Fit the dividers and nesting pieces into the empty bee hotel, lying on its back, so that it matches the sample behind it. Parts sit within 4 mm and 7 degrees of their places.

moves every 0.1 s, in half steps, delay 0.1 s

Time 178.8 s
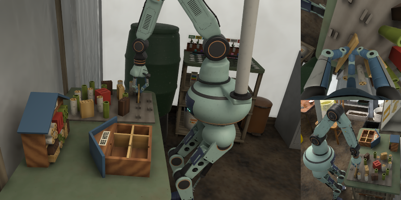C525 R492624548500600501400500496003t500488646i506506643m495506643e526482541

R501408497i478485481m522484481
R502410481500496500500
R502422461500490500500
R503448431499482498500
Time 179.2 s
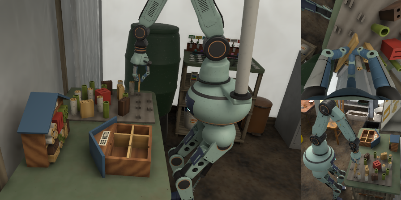C525 R492606547499600501400499495003t500488646i506506643m495506643e541472538

R503470404499474498500
R505488392500466500500
R507498386500462500500
R507502386499460498500
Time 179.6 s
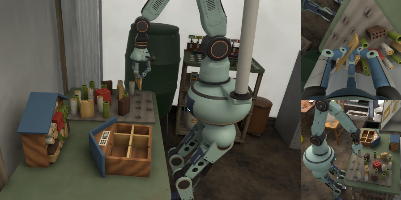C525 R493599528499600501403500477003t500488646i506506643m495506643e548469532

R506502385497458499500
R505502383497456499500
R505502387500456500500
R505502387500454500500
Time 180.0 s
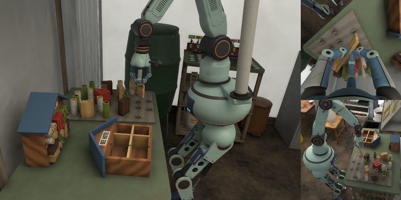C525 R495599503500600501414500448003t500488646i506506643m495506643e547470525

R505502387497454499500
R506502385497452499500
R507502386497452499500
R507502386499454498500
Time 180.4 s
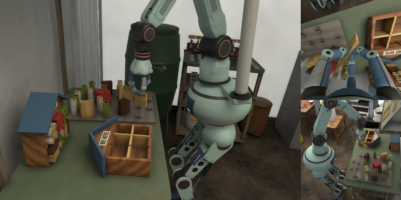C525 R496599479499600501437501422003t500488646i506506643m495506643e544473514

R505502387499456498500
R506502385497458499500
R506500385497460499500
R507502386500462500500
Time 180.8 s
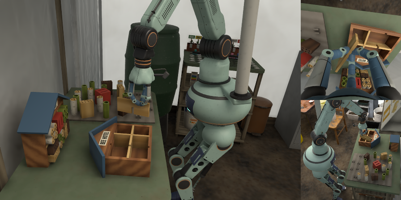C525 R497599454500600501466501406003t500488646i506506643m495506643e541479502

R505504392500466500500
R506514398498470501500
R505524417497478499500
R501532445497488499500
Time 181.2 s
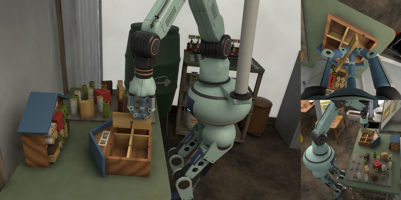C525 R499600430500600502492502400003t500488646i506506643m495506643e539488488

R501534475
R500528491
R501516497
R500506500
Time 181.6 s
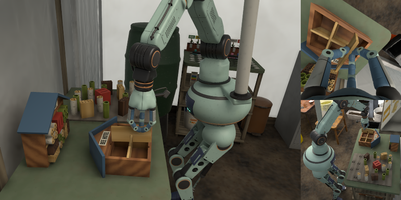C525 R499607422500600501498501400003t500488646i506506643m495506643e537494482

hold
hold
hold
R496504502
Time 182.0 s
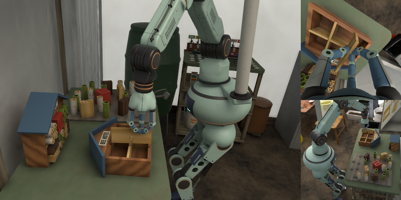C525 R499608422500600501497501400003t500488646i506506643m495506643e537494481

R494508501501502497500
R494508501
R497508499501500497500
R499508498
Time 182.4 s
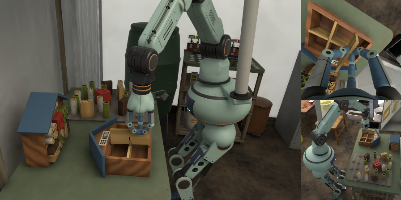C525 R498609422501600501496501400003t500488646i506506643m495506643e536496481

R498508501
R496506500
R496506500
R502512499501500506500
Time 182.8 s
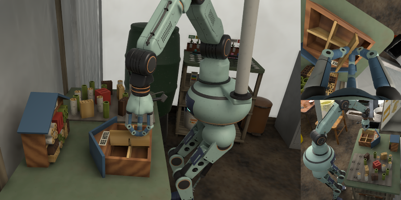C525 R497611422502600501497501400003t500488646i506506643m495506643e535497480

R507516501501500511500
R507510501500500509500
hold
hold
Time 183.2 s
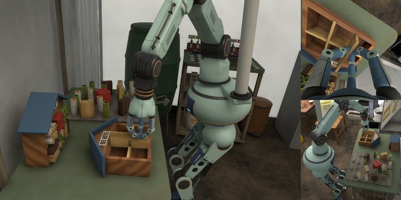C525 R498613422496600502497501400003t500488646i506506643m495506643e536497479

R500518500
R500536500
R501546502
R501548502
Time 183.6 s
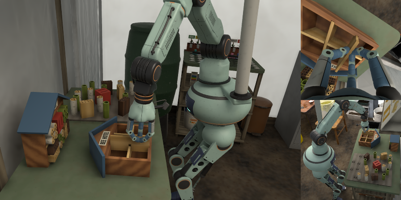C525 R498618422496600502497501400003t500488646i506506643m495506643e535499478

R501540502
R498528501t500518490i483487487m517487487
R498514501t500506497i494495496m506495496
Rt500499500i501500500m499500500
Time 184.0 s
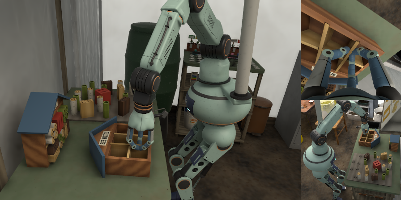C525 R498626422496600502497501400003t500488646i506507644m495507644e533503476

R501500502t500497500i503502500m497501500
Rm498501500
hold
Ri500499500
Ri500499500
